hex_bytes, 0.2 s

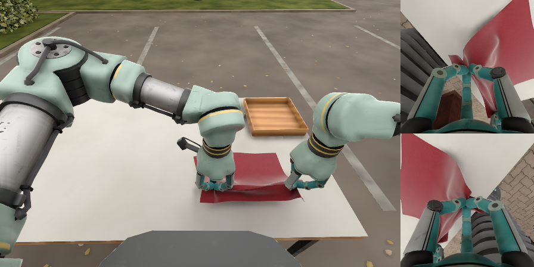R 255 452 260, 0 100 1, 1 1 -100, 0, tips 0 -10 143, 6 2 141, -8 3 142. L 35 453 259, 0 100 0, -1 0 100, 0, tips 0 10 145, 5 -3 142, -6 -5 143. Base. Head 0 45. Camera 1397, 0 71 71, 100 0 0

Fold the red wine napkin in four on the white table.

8037FF70F7F380A7FFF618008008008008008008008008008017FD70D800800800FFF800800800800800800800800800800800800800800
